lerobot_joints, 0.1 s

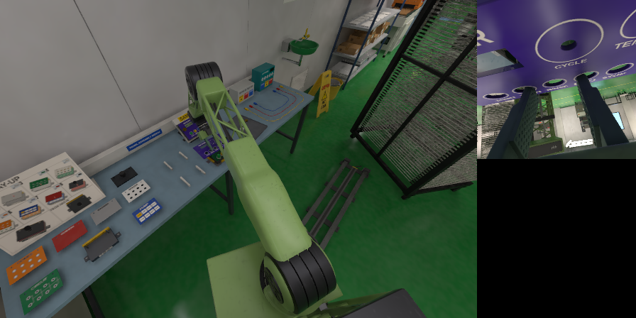R joints -8 69 75 -12 80 -10, 863 58 78, -65 -29 -70, 42 -91 -1, 46. Torso joints 816. Base. Camera 15 171 934, 63 -20 -75, -30 -95 0
{"j1.pos": -7.6, "j2.pos": 69.4, "j3.pos": 75.0, "j4.pos": -11.9, "j5.pos": 79.8, "j6.pos": -10.2, "grip.pos": 44, "t1.pos": 815.6, "forward.pos": 0.0, "left.pos": 0.0, "turn_left.pos": 0.0}

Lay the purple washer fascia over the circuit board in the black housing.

{"j1.pos": -5.5, "j2.pos": 68.8, "j3.pos": 77.3, "j4.pos": -16.6, "j5.pos": 77.0, "j6.pos": -13.2, "grip.pos": 35, "t1.pos": 815.6, "forward.pos": 0.0, "left.pos": 0.0, "turn_left.pos": 0.0}
